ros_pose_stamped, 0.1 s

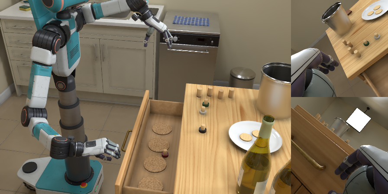R 397 -486 63, 59 22 -78, 73 26 63, 32, tips 15 24 122, 21 71 123, 4 71 123, -12 71 119, -28 73 108. L 517 -60 384, 0 0 -100, -100 0 0, 93, tips 15 10 122, 21 -103 119, 4 -105 123, -13 -106 119, -28 -102 98. Camera 679 -1403 940, -14 84 -53, 99 17 1
right_pose: {position: {x: 0.3973, y: -0.4855, z: 0.0635}, orientation: {x: 0.541, y: 0.771, z: 0.275, w: 0.191}}
right_gripper: {position: 0.0318}
right_thumb: {thumb_x: 0.0148, thumb_y: 0.0239, thumb_z: 0.1217}
right_index: {index_x: 0.0212, index_y: 0.0709, index_z: 0.1230}
right_middle: {middle_x: 0.0039, middle_y: 0.0706, middle_z: 0.1232}
right_ring: {ring_x: -0.0125, ring_y: 0.0706, ring_z: 0.1190}
right_little: {little_x: -0.0275, little_y: 0.0726, little_z: 0.1076}
left_pose: {position: {x: 0.5167, y: -0.0604, z: 0.3843}, orientation: {x: 0.707, y: -0.707, z: -0.001, w: 0.001}}
left_gripper: {position: 0.0931}
left_thumb: {thumb_x: 0.0150, thumb_y: 0.0097, thumb_z: 0.1220}
left_index: {index_x: 0.0212, index_y: -0.1035, index_z: 0.1190}
left_middle: {middle_x: 0.0040, middle_y: -0.1050, middle_z: 0.1229}
left_ring: {ring_x: -0.0125, ring_y: -0.1056, ring_z: 0.1194}
left_little: {little_x: -0.0284, little_y: -0.1016, little_z: 0.0984}

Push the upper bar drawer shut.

right_pose: {position: {x: 0.4137, y: -0.4858, z: 0.0461}, orientation: {x: 0.539, y: 0.770, z: 0.278, w: 0.196}}
right_thumb: {thumb_x: 0.0150, thumb_y: 0.0243, thumb_z: 0.1219}
right_index: {index_x: 0.0212, index_y: 0.0710, index_z: 0.1233}
right_middle: {middle_x: 0.0039, middle_y: 0.0711, middle_z: 0.1232}
right_ring: {ring_x: -0.0125, ring_y: 0.0707, ring_z: 0.1190}
right_little: {little_x: -0.0274, little_y: 0.0728, little_z: 0.1076}
left_pose: {position: {x: 0.5171, y: -0.0603, z: 0.3844}, orientation: {x: 0.707, y: -0.707, z: -0.001, w: 0.001}}
